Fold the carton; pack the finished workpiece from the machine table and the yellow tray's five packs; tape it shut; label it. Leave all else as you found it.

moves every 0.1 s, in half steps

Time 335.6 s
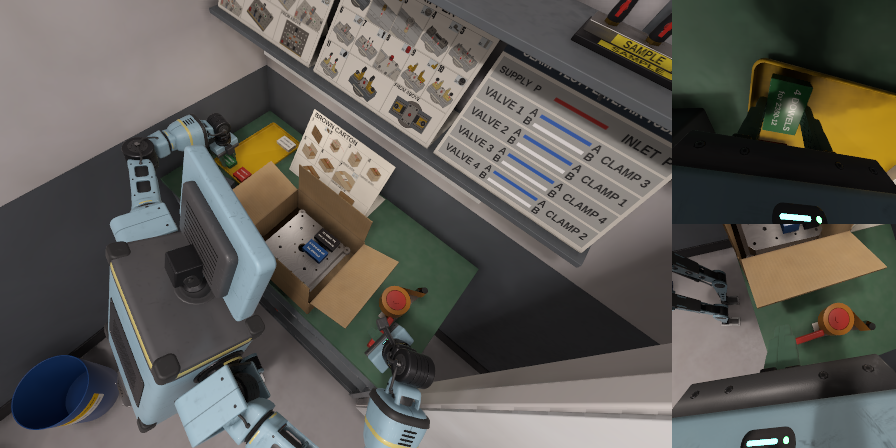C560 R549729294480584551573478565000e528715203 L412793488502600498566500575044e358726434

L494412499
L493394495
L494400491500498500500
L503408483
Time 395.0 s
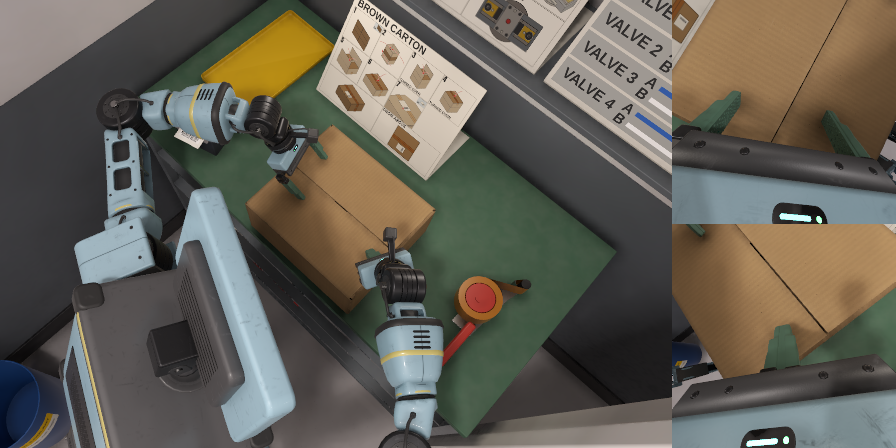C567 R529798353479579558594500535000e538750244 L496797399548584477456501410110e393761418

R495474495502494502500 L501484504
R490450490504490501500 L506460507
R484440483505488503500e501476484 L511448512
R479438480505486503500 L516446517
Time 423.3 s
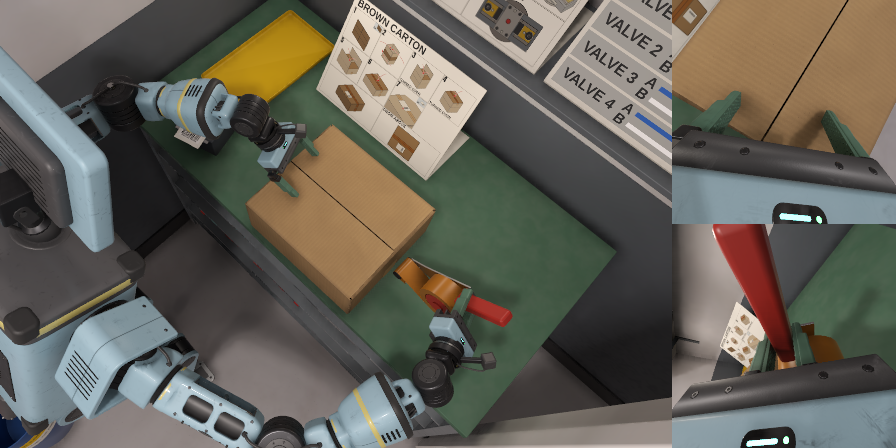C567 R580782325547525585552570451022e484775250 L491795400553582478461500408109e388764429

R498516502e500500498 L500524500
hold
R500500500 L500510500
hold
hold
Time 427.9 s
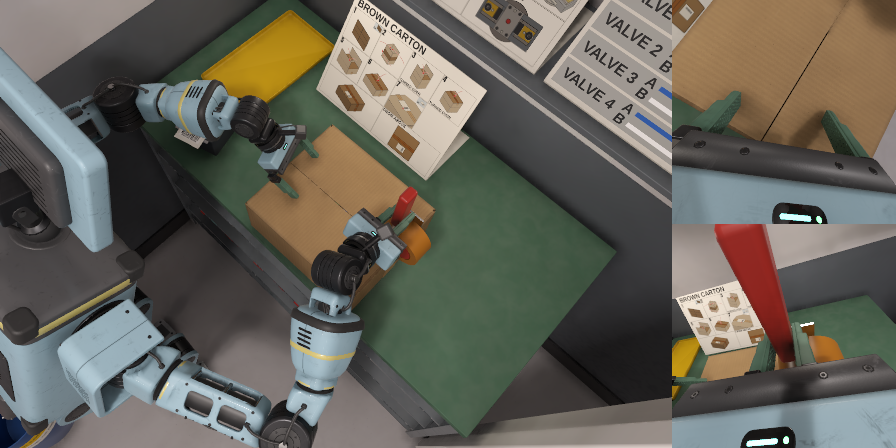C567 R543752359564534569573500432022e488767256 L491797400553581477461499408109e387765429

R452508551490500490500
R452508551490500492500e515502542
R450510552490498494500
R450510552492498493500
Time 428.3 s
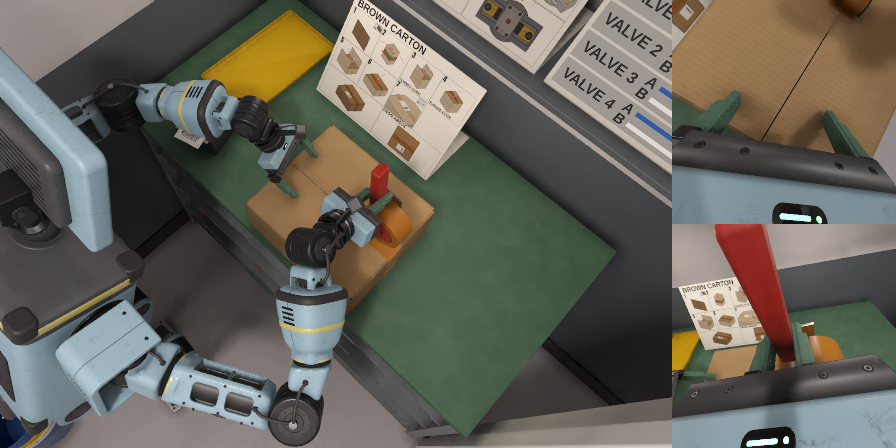C567 R531751371566534567573490432022e491768265 L491797400553581477461499408109e387765429

R449510550493500495500
R450510552491500496500
R453510549493500495500 L498506500
R472512531495500497500 L495488497504500499500
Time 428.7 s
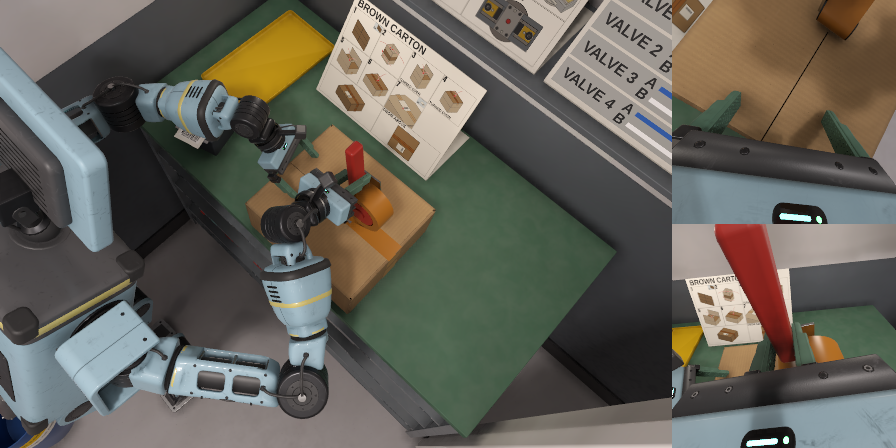C567 R521751380568533565572484433022e494769277 L491797400553581477461499408110e387765429

R494512510 L489468494505498497460
R504512499 L477452487508496488460
L460456478509494484460e459476546
L445462473509492477460
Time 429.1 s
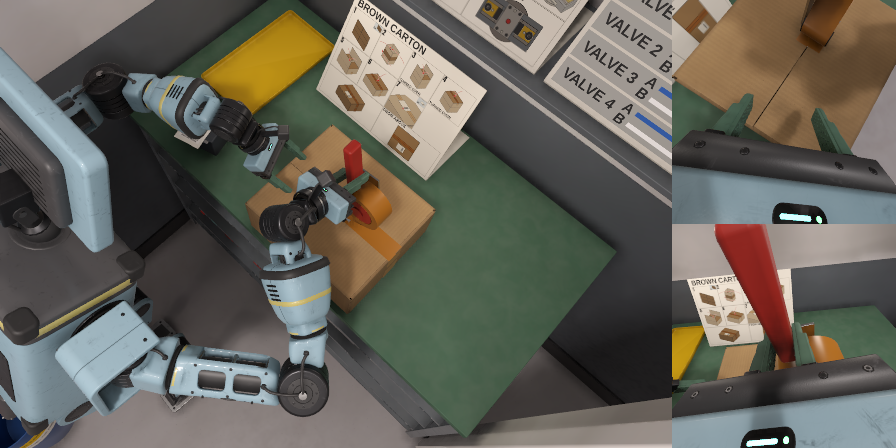C567 R521751380568533565572484433022e494769278 L484788396562577484465509407072e382761435

L435466465512492473460
L428470460514492468460
L423474457513490466460
L424484459514490468464
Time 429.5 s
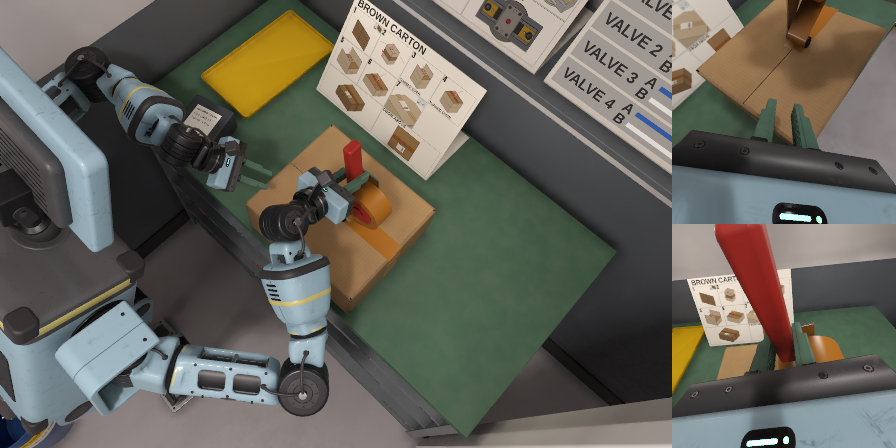C567 R521751380568533565572484433022e494769278 L470782389577563495475523406021e371759444

L430500462514490470500
L437524465514490470500
L446548469512490473500
L451570472513490475500e506566490
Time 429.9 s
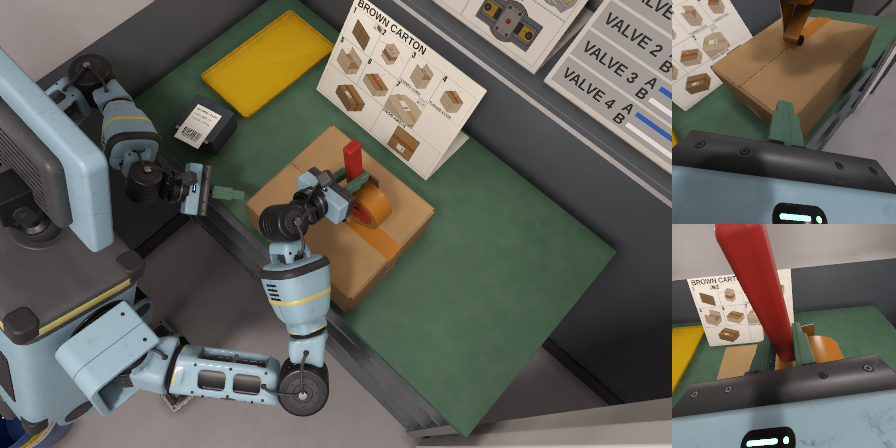C567 R521751380568533565572484433022e494769278 L455787382589545507488537408000e369768446

L454582475513492475500e505576485
L454586475512492473500e504586479
L454588475511492475500e502590473
L454586475511492475500e501588465
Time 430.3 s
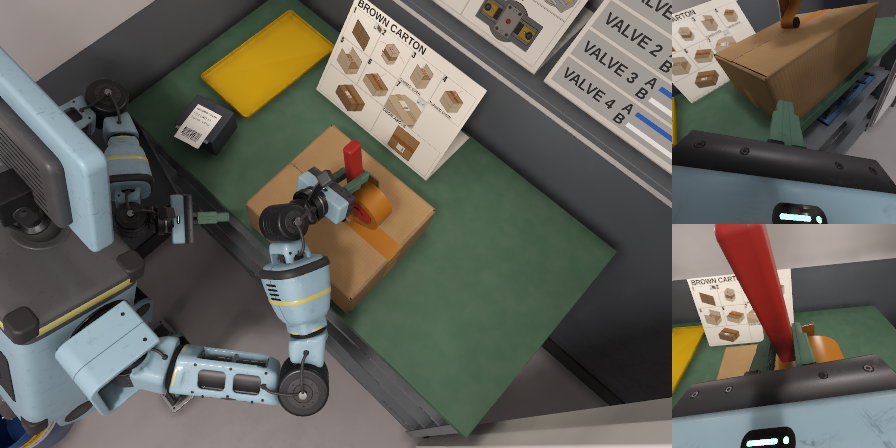C567 R521751380568533565572484433022e494769278 L444807376596524517504546412000e370785442

R499512504 L458580476511492475500e498582464
R482512520493500497500 L474550485507494484500e499550476
R461512539493500495500 L490518494503498495500
R449514550493498495500e504494556
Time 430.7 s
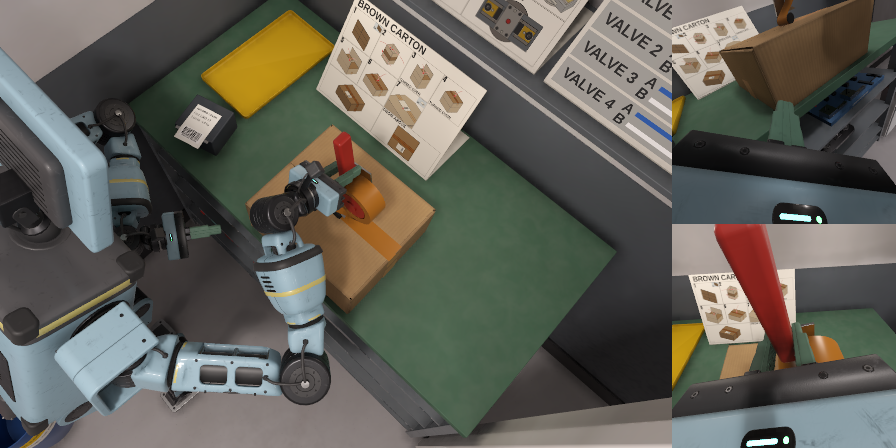C567 R516750385569533564571479433022e494769283 L439816373597514521511550414000e370796437

R448514552493498495500
R450514552493500495500
R448514552493500497500
R450514552493500497500 L502500502
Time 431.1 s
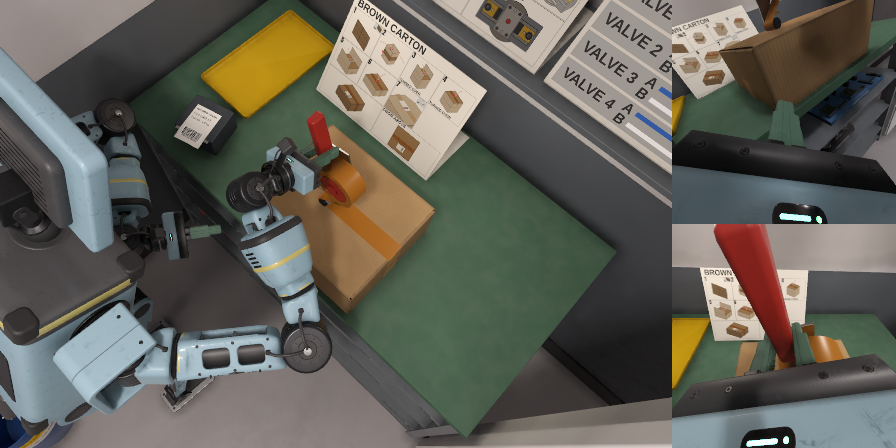C567 R504751396571532563570472435022e494767297 L439816373597514521511550414000e370796437

R453514549493500497500
R470514531
hold
hold
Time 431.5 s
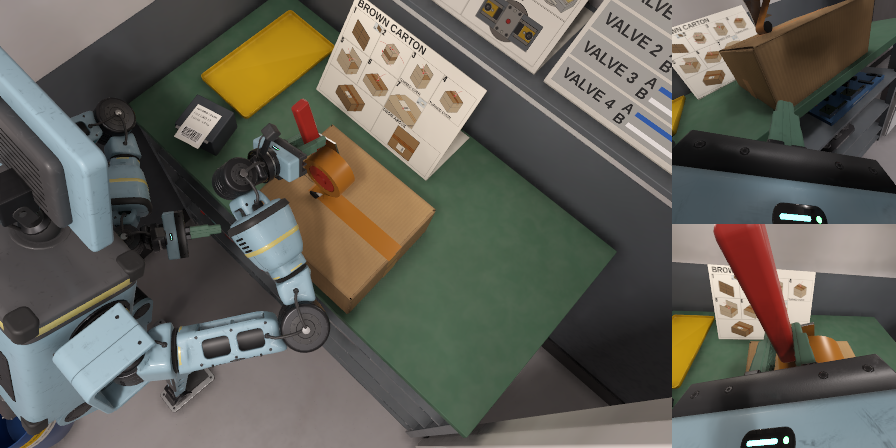C567 R499751400572532562569469435022e493766306 L439816373597514521511550414000e370796437

hold
hold
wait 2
L500502502
hold
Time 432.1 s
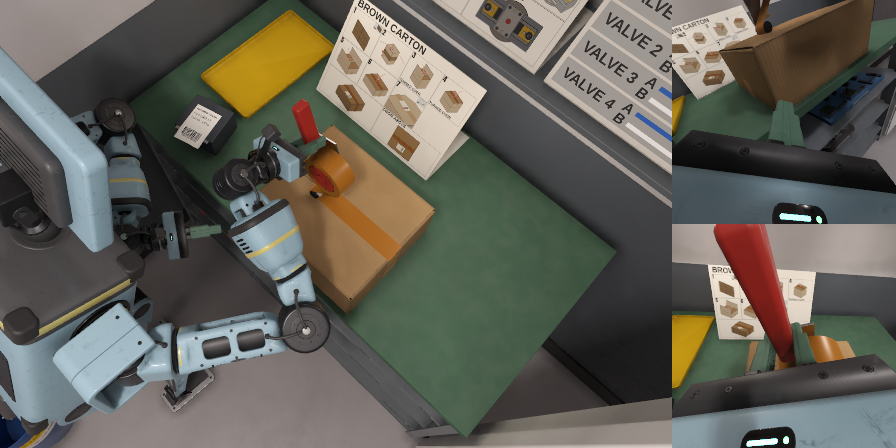C567 R499751400572532562570469435022e493766306 L439816374597514521511550414000e370796437

hold
hold
R480514523496500499500e495492524
R460514541493500495500
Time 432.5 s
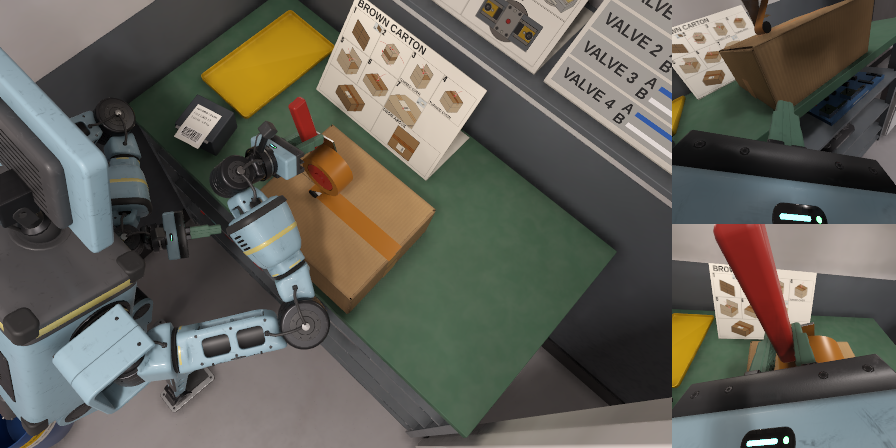C567 R497751403573531561569466436022e493765307 L439816373597514521511550414000e370796437

R448512552491500496500
R449512550493500495500
R451510547493500495500
R454510545493498497500 L502500500
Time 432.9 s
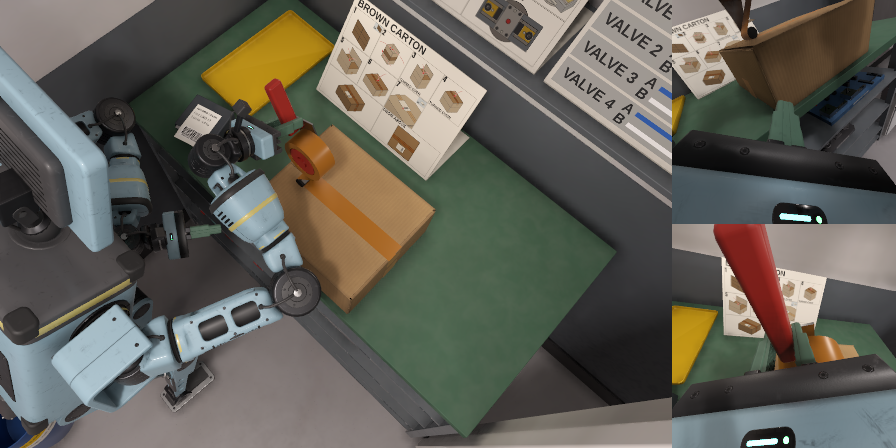C567 R487752412575531559566458438022e488763321 L439816374597514521511550414000e369796437

R456510542495498497500
R456510542493500495500e474486551
R458512540493500495500e472482549
R459512540493500495500
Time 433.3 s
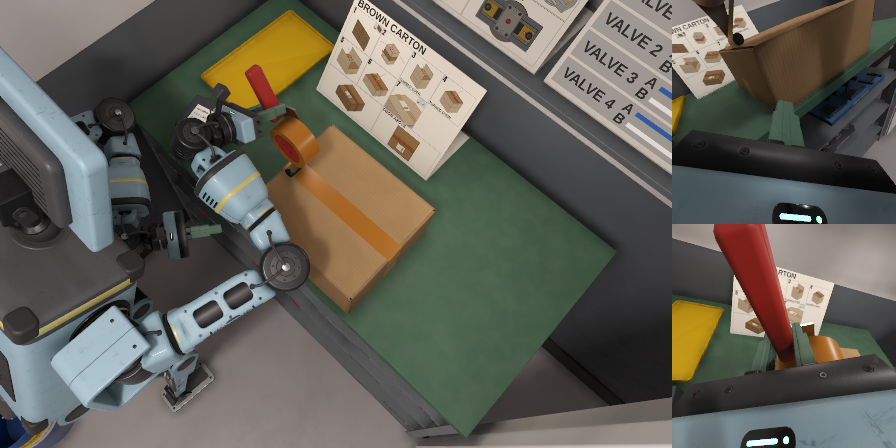C567 R478753420576530558564452440022e483760332 L439816374597514521511550414000e370796437

R463512537492500493500
R464512534492500493500
R466514532490500492500
R468518530490500490500
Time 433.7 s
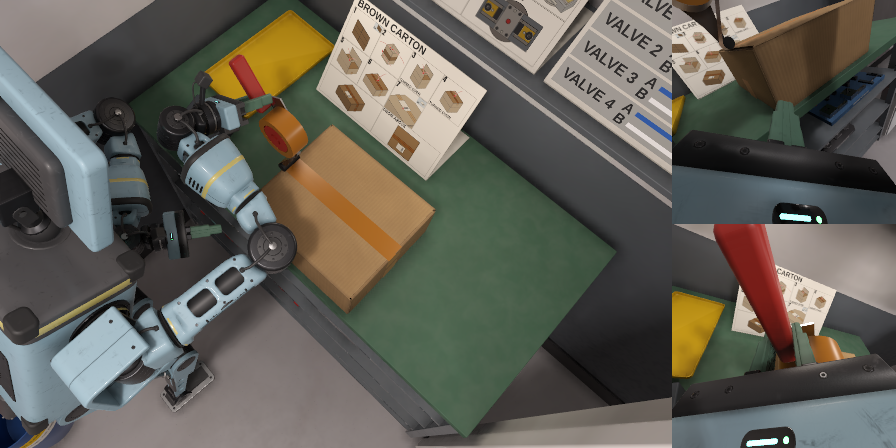C567 R469755428579528555559441445022e476758341 L439816374597514521511550414000e370796437

R469518529488498490500
R471516529487500486500
R469514527486500483500
R469516525484500483500
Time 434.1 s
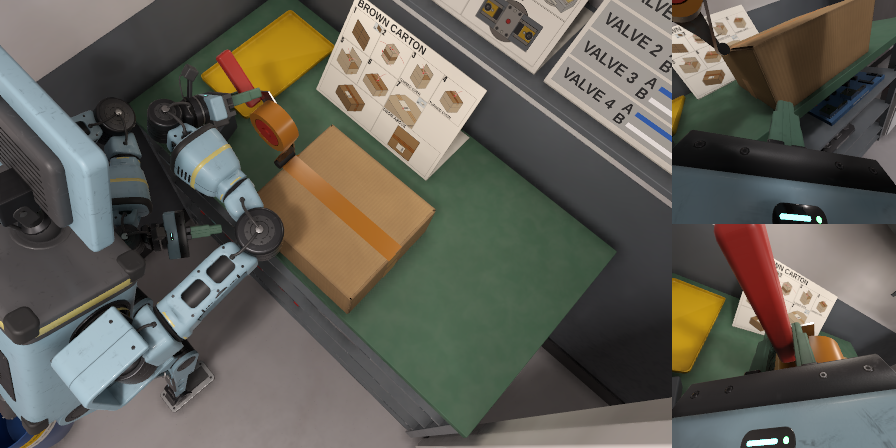C567 R464759434581526553554433450022e470758348 L439816374597514521511550414000e370796437

R471518525484500483500e468486530
R475518524486500483500
R476522522486500483500
R479522517484500485500
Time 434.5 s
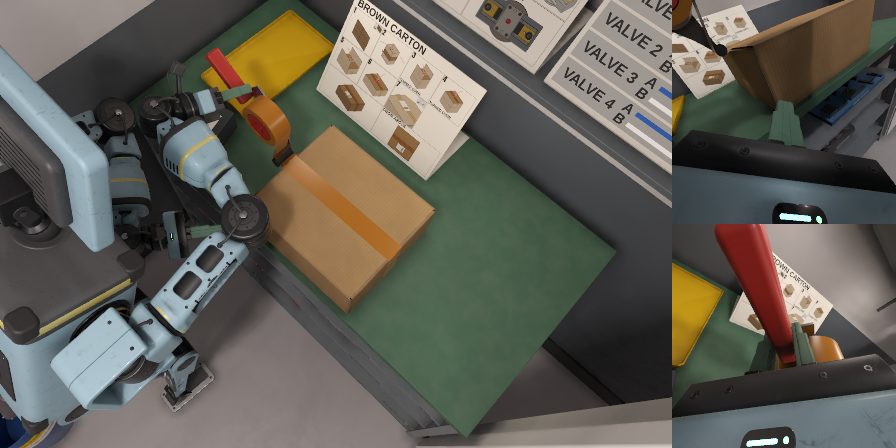C567 R458763439584521550545422458022e463756354 L439816374597514521511550414000e370796437

R481524514484498485500
R483526514486498485500
R485528514486500485500
R486528511486500485500
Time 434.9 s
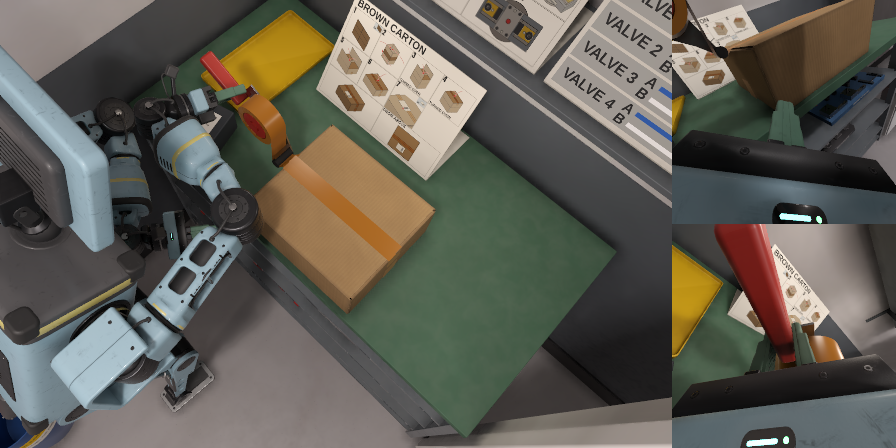C567 R454770443586517549536413467022e459758358 L439816374597514521511550414000e370796437

R490526508487500486500
R493526506487500488500
R498524502489500488500
R500526500489500488500
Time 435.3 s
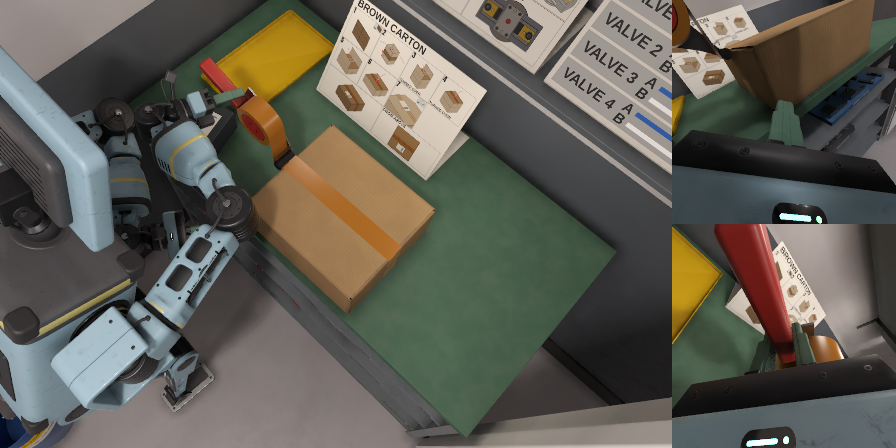C567 R453776444587513548528408474022e456760360 L439816374597514521511550414000e370796437

R500524498490500490500
R501524496490502490500
R505514495492502492500
hold
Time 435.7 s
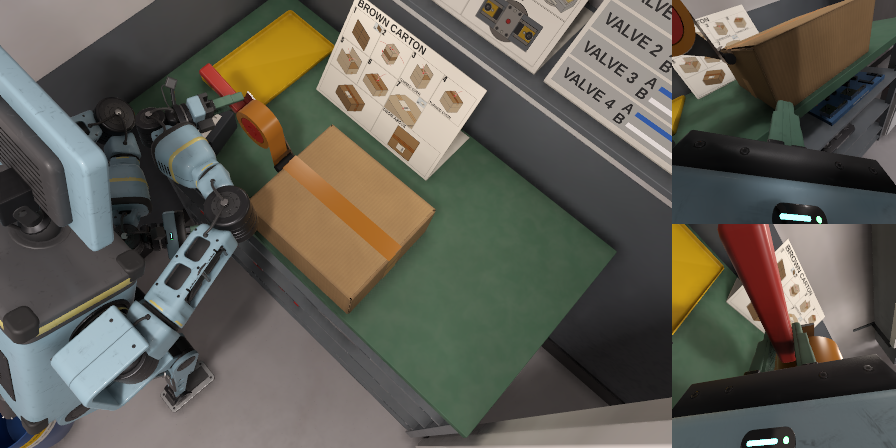C567 R452780444587512547525406478022e455762361 L439816374597514521511550414000e369796437

hold
hold
R507510496e500498500
R507522496e500504500
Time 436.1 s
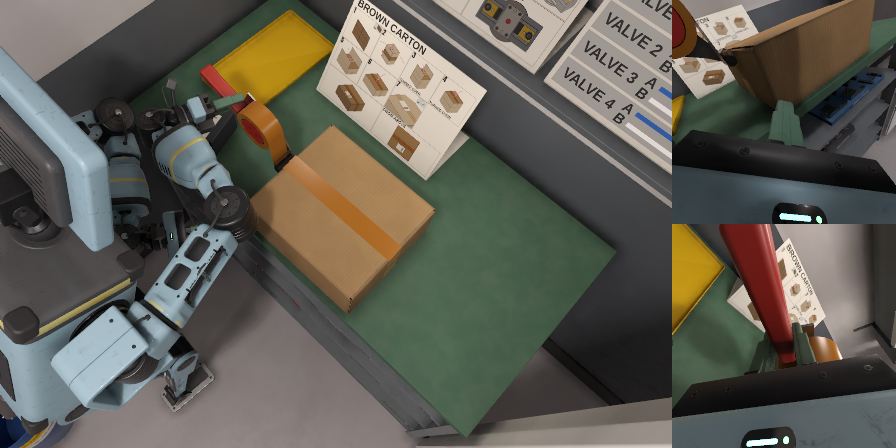C567 R452781444587512548525406478022e455762361 L439816374597514521511550414000e370796437

R507526494e500510500
R507526494e502512498
R507526494e498512500
R507524496
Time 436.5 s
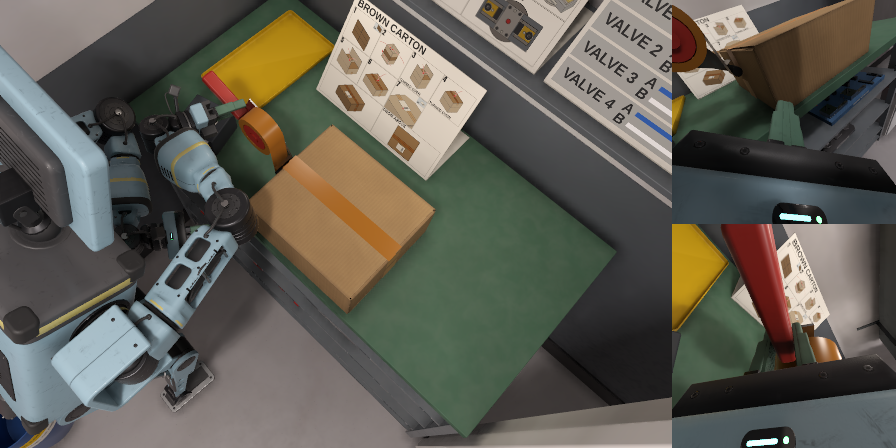C567 R453787444587512548525406478022e454765361 L439816374597514521511550414000e370796437

R505514497
R505504495
hold
hold
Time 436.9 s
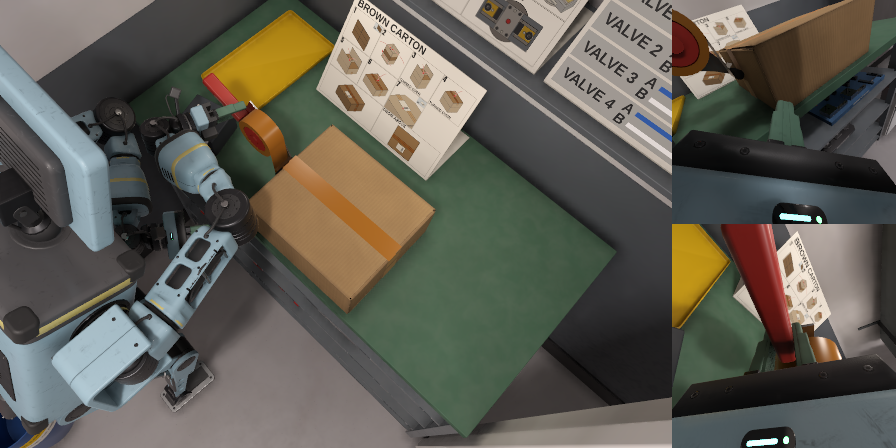C567 R452789444587512548525406478022e454766361 L439816374597514521511550414000e370796437

R517482486506502507500
R528466478516502517500
R531458473519502520500
R531460473518502519500
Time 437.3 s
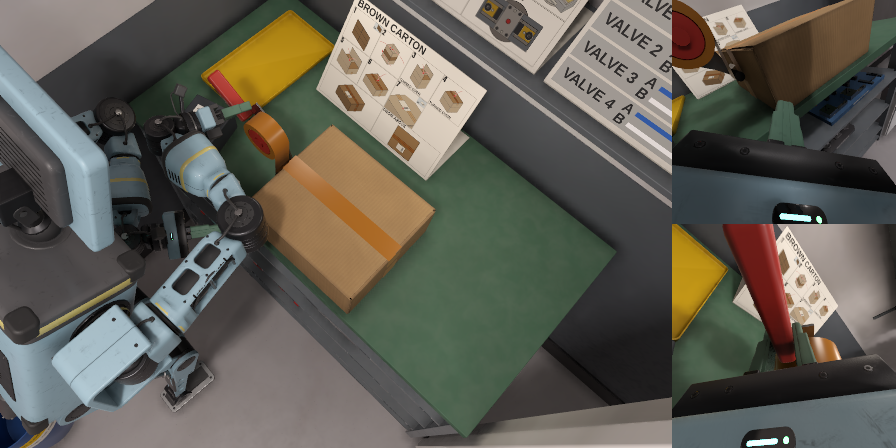C567 R457783440585518550538414467023e460765357 L439816374597514521511550414000e370796437

R533462472518502519500
R532464470519502520500e540490467
R534468468519502520500e539492465
R534468468521502520500e541498460
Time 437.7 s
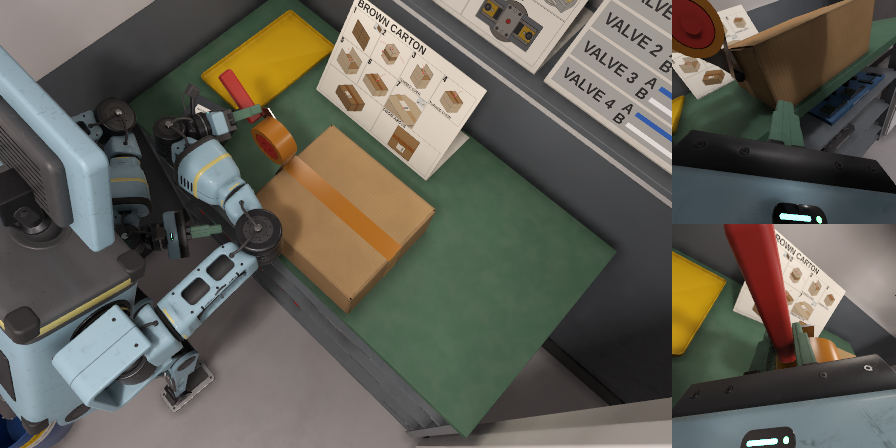C567 R463776434581525552552428453023e469764349 L439816374597514521511550414000e370796437

R534470468518502519500e537502461
R532472470518502517500e533502462
R522484481510502510500e520500477
hold
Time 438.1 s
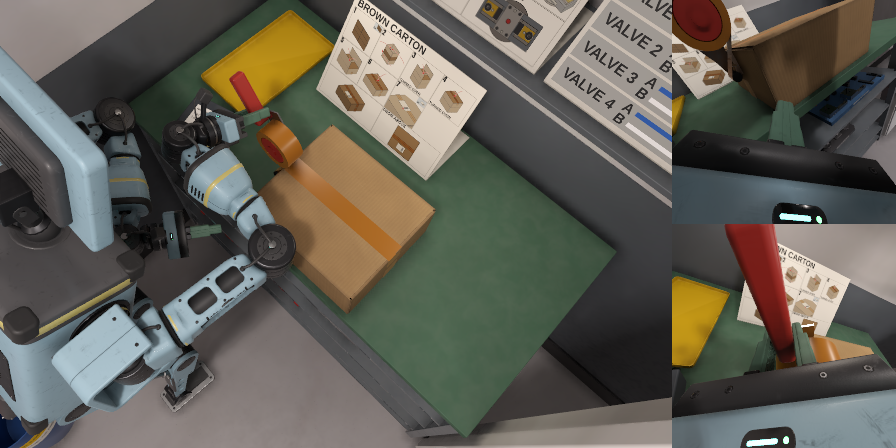C567 R468771430578528556560442445023e476765342 L439816374597514521511550414000e369796437

R507502496
hold
R505498497
R493484508498502500500
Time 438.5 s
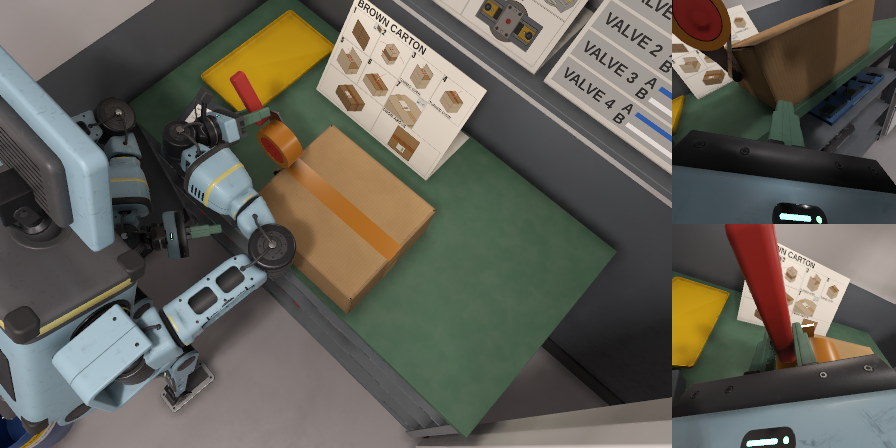C567 R468771430578528556560442445023e476765342 L439816374597514521511550414000e370796437

R483464518501502504500
R481442516508500507500
R495432503510500510500
R510426488511500512500e510472488
